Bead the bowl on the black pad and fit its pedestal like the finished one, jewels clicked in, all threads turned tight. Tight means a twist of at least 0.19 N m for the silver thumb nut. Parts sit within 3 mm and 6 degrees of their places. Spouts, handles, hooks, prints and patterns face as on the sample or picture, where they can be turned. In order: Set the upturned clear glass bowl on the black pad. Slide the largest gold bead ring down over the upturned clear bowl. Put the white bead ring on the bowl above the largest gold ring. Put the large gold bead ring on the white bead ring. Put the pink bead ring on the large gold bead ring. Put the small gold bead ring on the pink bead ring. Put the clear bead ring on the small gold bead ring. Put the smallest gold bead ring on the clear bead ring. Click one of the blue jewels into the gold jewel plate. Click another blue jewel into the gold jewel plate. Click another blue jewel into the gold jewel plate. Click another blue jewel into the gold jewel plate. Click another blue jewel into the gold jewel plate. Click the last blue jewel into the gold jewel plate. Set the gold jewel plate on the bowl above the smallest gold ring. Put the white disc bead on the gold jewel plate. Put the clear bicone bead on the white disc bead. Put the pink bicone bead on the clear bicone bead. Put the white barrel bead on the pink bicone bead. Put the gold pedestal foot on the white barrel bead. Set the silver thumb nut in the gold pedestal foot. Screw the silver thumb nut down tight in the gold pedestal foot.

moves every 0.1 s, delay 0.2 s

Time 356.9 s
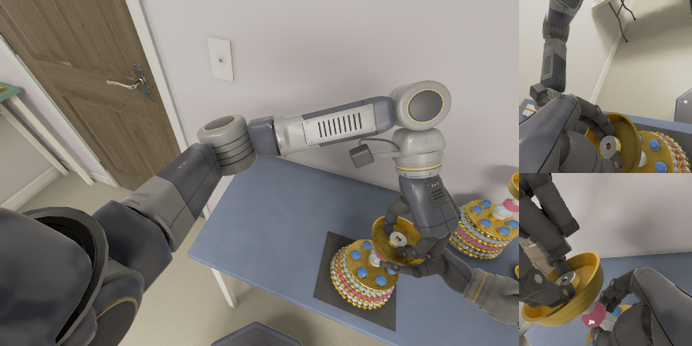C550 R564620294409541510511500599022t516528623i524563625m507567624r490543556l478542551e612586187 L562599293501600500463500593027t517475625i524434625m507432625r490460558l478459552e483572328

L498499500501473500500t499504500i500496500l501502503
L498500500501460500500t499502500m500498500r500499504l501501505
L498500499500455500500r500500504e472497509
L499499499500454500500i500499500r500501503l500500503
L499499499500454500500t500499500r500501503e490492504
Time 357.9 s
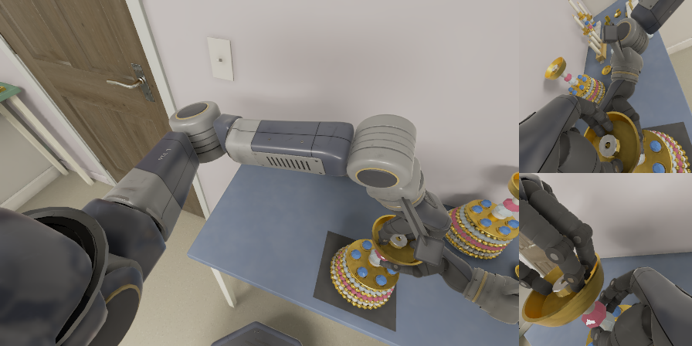C550 R564620294409541510511500599022t516528623i524563625m506567624r490543556l478542551e612586187 L562599293500600500401500490037t515479625i524427625m507427625r490460565l479461559e472568332

Re501499501 L499499500500460500500
L499499500500473500500
L499500500500486500500
L498500499500495500500
hold
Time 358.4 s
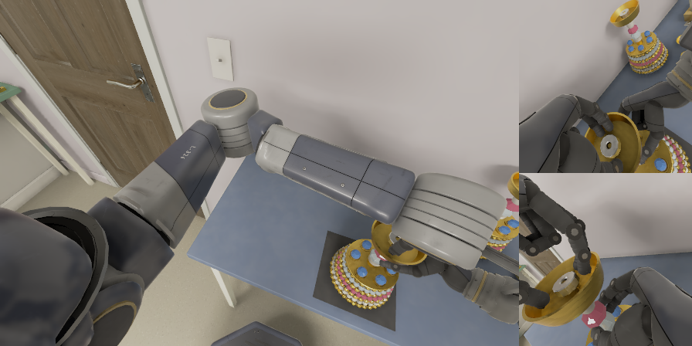C550 R563620294409541510511500599022t515528623i524563625m506567624r490543556l478542551e612585188 L562599293500600500436500423037t515479625i524427625m507427625r490460566l479461559e488559327

hold
L499500500t500498500i500501500m500501500
L499501500500499500500t500494500i500505500m500505500
L499502500500498500500
L499502500500500500500t499494500i500505500m500505500
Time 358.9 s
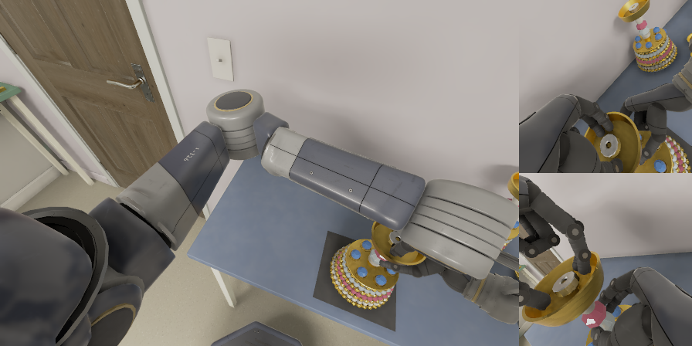C550 R564620294409541510511500599022t515528623i524563625m506567624r490543556l478542551e612585187 L562599293500600500439500421036t516478625i524427625m507427625r490460566l479461559e489560326

L499501500500503500500t499495500i500505500m500505500
L498500499500508500500t500499500i500505500m499500500
L498499499500515500500t500500499i500506500m500499500
L498500499500529500500t500494498i499502499m500503499e474505512
L498500500500542500500t500489497i499503498m500506498r500500498l500500498
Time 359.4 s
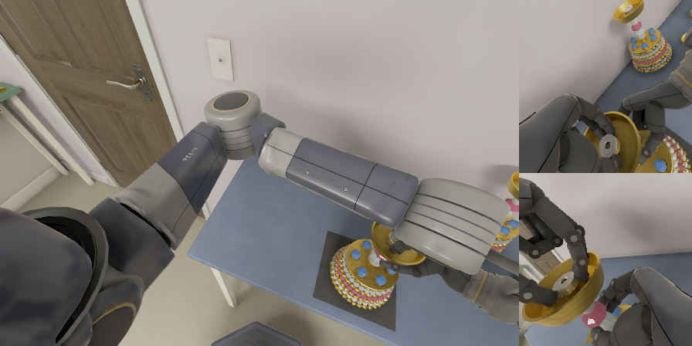C550 R564620294409541510511500599022t515528623i524563625m506567624r490543556l478542551e612585187 L562599293500600500433500426026t516474625i524434626m506432626r490460566l479461559e488560327

L497500500500547500500t500485496i499505498m500507498r500500497l501500497
L498499500500548499500t499485496i499506498e467516509
L499499500499548499500m500507498r500500497l501499497
L499499501499547500500r499500497
L499499501500546500500l500500498
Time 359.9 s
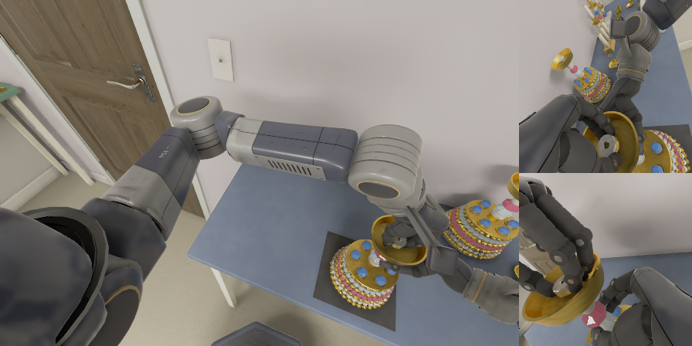C550 R564620294409541510511500599022t516528623i524563625m506567624r490543556l478542551e612585187 L562600293499600500400499497023t516472624i524435625m506432625r491460563l479461557e472566333

L499499500500546499500r500500497l500500498
L499499500499547499500
L500499500499547500500r500499497l500499498e529499491
L500499500500537500500
L500498499500524499500t499488497i499505499m500506498l500500499
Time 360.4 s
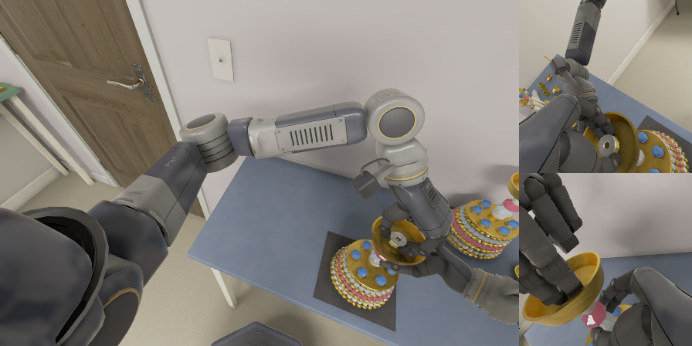C550 R564620294409541510511500599022t516528623i524563625m506567624r490543556l478542551e612585187 L562600294500600500434500576023t516472624i524435625m507433625r490460559l479460553e475574331

L499498499499514500500t499495499i500502499m500502499r500500501
L499499499500506500500t500501500i500499500m500499500r500501501l500501501
Lt500502500i500498500m500498500
L499498499500499500500t499503500i500497500m500497500
L499498499500493500500t499503500i500496500m500496500
